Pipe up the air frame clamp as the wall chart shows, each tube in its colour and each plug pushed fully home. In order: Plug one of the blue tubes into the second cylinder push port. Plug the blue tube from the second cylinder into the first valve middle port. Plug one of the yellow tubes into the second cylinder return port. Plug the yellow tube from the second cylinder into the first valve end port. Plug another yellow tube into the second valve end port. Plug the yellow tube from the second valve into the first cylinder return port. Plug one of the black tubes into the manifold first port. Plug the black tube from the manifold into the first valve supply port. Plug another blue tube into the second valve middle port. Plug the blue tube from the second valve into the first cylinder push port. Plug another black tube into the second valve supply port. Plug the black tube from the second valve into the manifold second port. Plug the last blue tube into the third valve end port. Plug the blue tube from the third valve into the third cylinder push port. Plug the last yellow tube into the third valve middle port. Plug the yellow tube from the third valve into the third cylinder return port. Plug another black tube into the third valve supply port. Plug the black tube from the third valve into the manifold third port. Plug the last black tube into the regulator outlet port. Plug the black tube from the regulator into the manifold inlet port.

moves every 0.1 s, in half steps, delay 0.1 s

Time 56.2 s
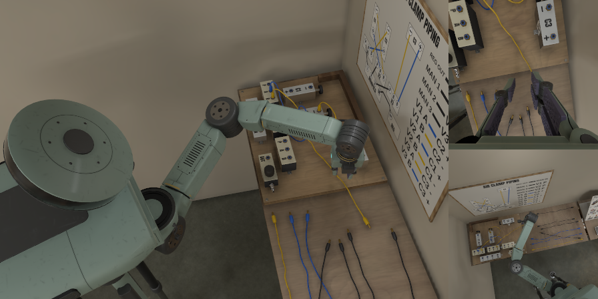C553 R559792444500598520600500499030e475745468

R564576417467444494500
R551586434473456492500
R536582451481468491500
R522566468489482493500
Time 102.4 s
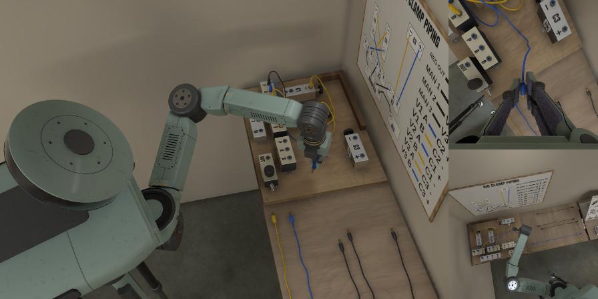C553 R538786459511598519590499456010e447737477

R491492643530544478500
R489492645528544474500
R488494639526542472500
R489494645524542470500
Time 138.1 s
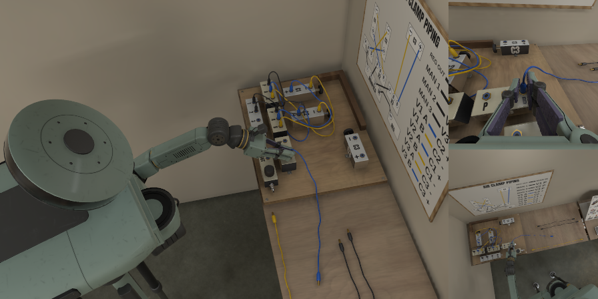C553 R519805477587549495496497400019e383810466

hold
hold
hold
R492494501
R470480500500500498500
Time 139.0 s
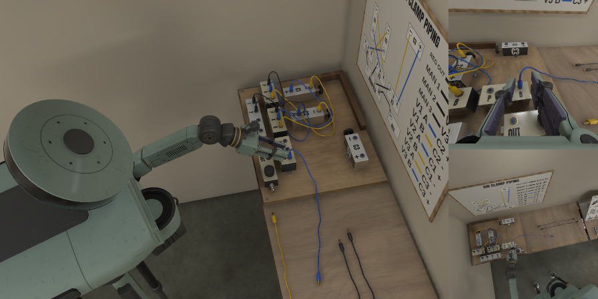C553 R512797474586551498500497400030e378804466

R529466382494458533500e613352592
R535486381493452535500
R535496377489448537500
R533502379485446539500
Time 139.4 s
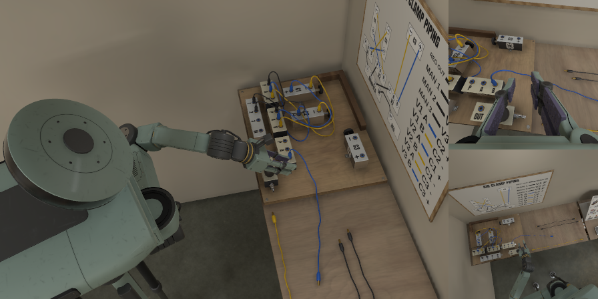C553 R517789451570569518528497404030e399775482

R533502381479442540500
R533500379475438538500
R533502377471438536500
R533512373464438533500
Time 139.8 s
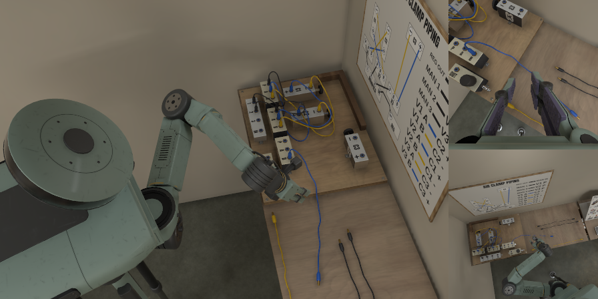C553 R523789427538587530564498424030e447746481

R533524375460440529500
R529542380460442523500
R528562388461446517500
R521580404465454513500
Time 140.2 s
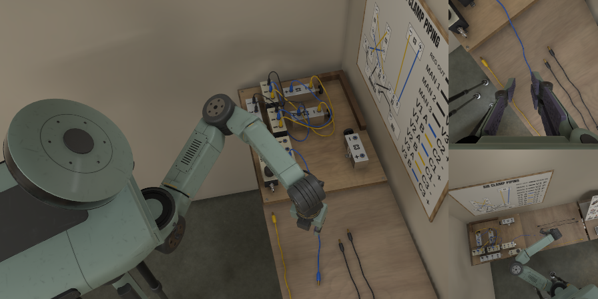C553 R530794401507599515591500459030e476743467

R516588425471464508500
R510580449480476501500
R508564467490488499500
R503540484
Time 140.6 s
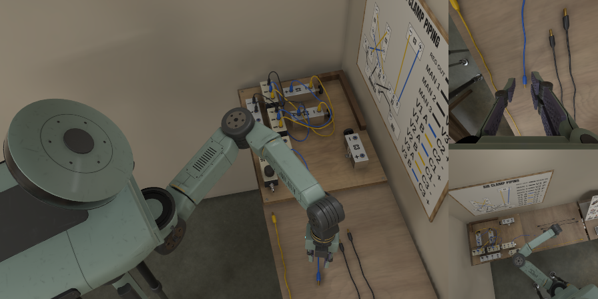C553 R533810385498600497599501484030e485753462

R502516494
hold
hold
R498524502498500500489
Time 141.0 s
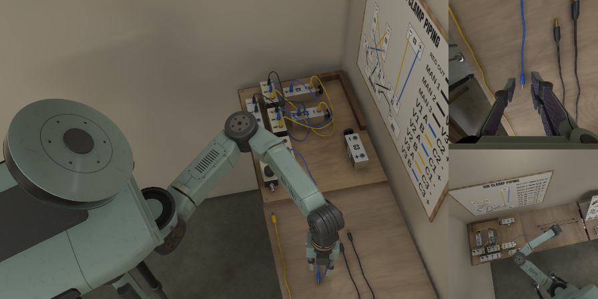C553 R534815382499600495599500486030e487756462

R498546502498498498500
R498552502
R500540500
R500524500498500500500
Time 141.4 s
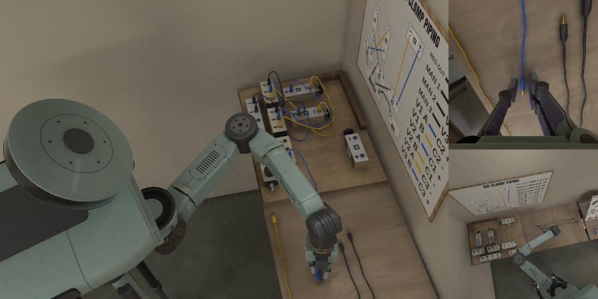C553 R534823383500600494599500487019e486760463

hold
hold
hold
R500500500500500500481
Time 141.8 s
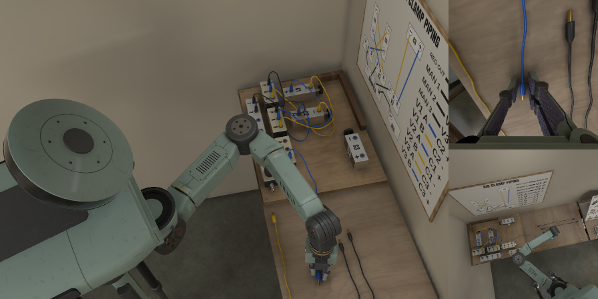C553 R534825383500600494599500487019e486761463

hold
hold
hold
hold
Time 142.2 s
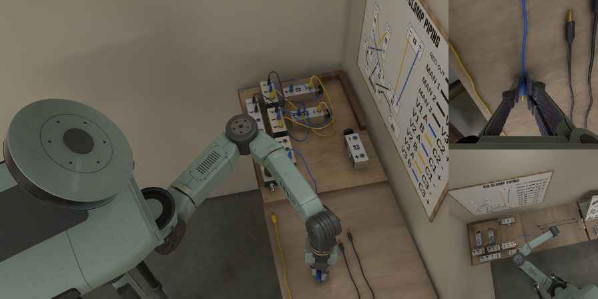C553 R534825383500600494599500487011e486761463

hold
R500494500e500504500
R502470504502500500500e498492500
R505442512504502500500
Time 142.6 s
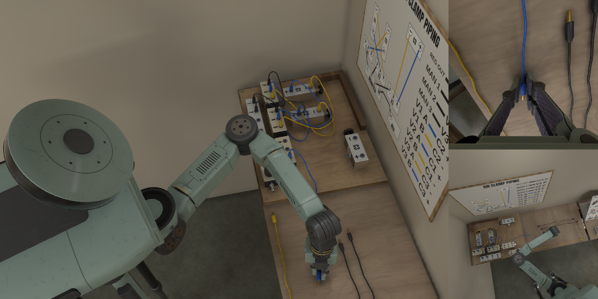C553 R534823383500600494599500487011e486761463

R516412531512514497500
R530394552520526497500
R543392571527536492500
R550402584533540488500
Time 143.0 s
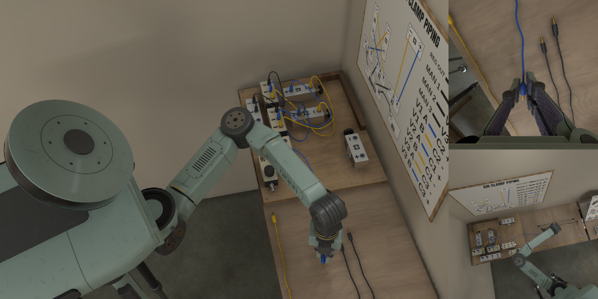C553 R538805391502600503597499475011e485752462

R555422598537546483500
R560444606539550479500
R565466618540554473500
R565482622538556467500
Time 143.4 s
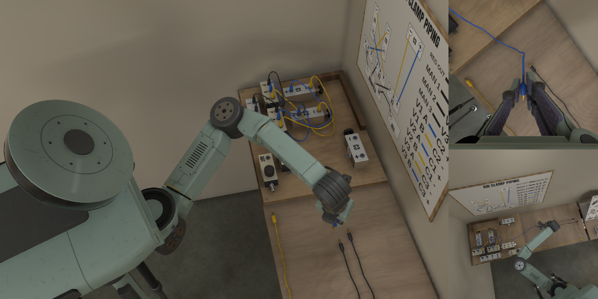C553 R550790411519595525583498444011e479740462

R563492626535556463500
R561496622529554462500
R563498626525554458500
R561498624519552458500
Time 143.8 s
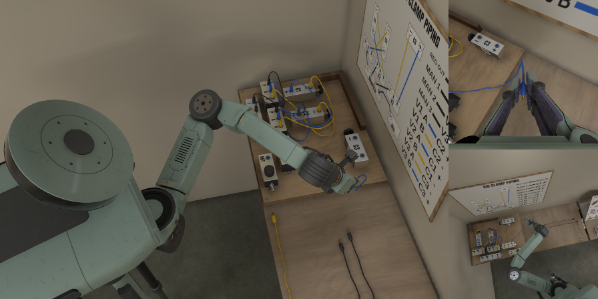C553 R563788436553579531554497416011e464742473

R562500628515550461500
R561504624511544463500
R557520618508536467500
R547536599504526474500
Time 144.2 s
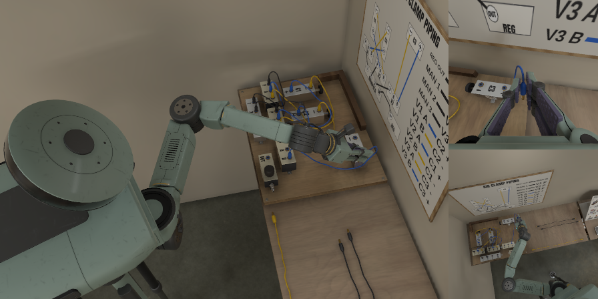C553 R576788462579560516523496403011e445756484

R535544570503516484500
R521542539501506492500
R509528515
R502514504
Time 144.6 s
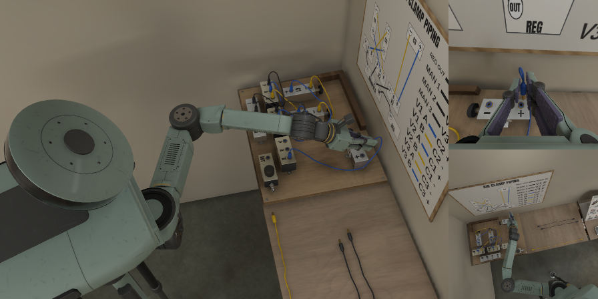C553 R582796474585551509513496401011e441768485

hold
hold
R496512500
R494526500
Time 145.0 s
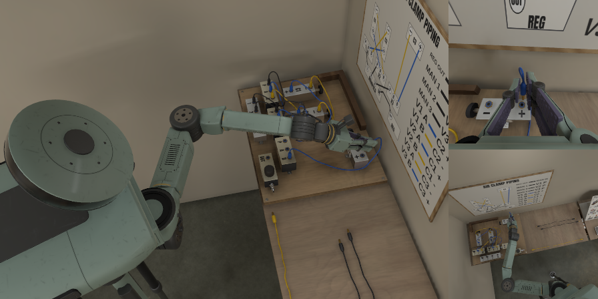C553 R582797475585551510513496401011e441770486

R494532500e494512500
R498528500e496512500
R500522498
R500518498
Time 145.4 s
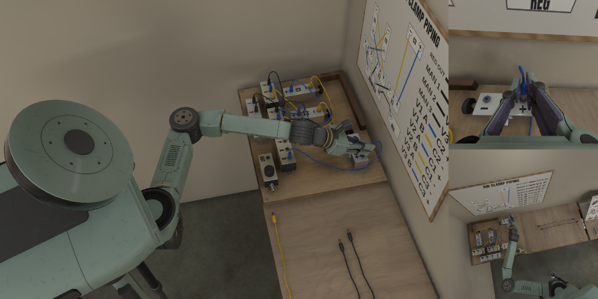C553 R581803475585551510513496401011e440772486

R496510498
R490508497
R484508495
R482510495
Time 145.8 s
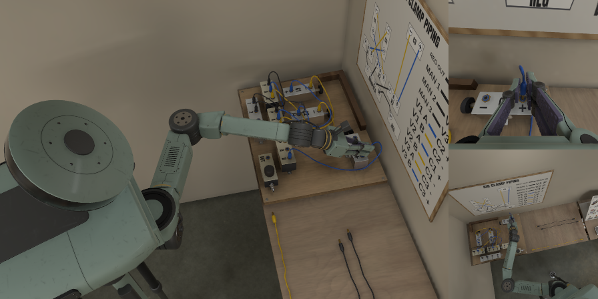C553 R580803475586550510513496401011e439774486

R488518497
R494526498
R498528500498500500500
R500528500500500498500
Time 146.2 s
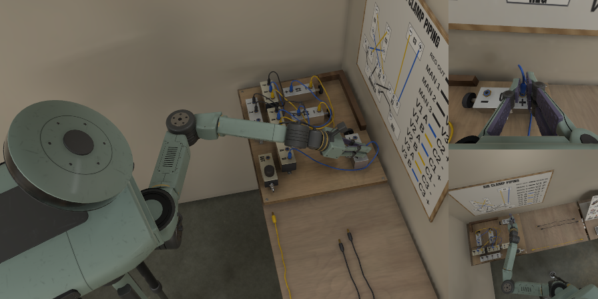C553 R578804474587548510513496401011e437777486

R500532500500500500500
R502534500
hold
R504524500
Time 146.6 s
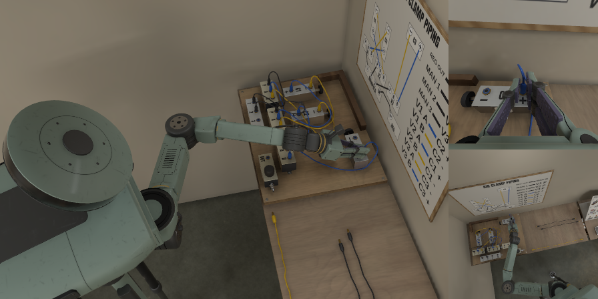C553 R578806474588546510513497401011e435780486

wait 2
R502508500
R502496500
R502494500
hold
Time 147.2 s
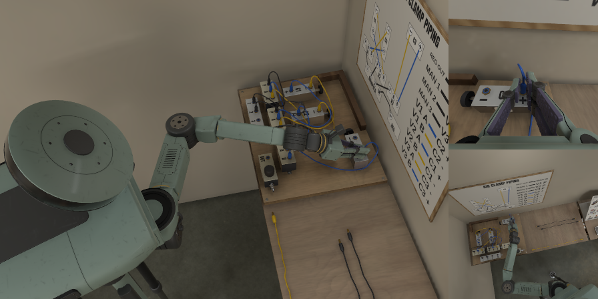C553 R578806474587548510513496401011e436778486

hold
R500500500500500500500
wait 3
R500500500500500500519
hold
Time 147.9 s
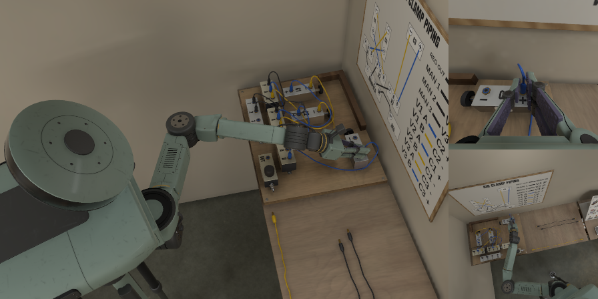C553 R578806474587549510513496401011e436778486

hold
hold
hold
hold
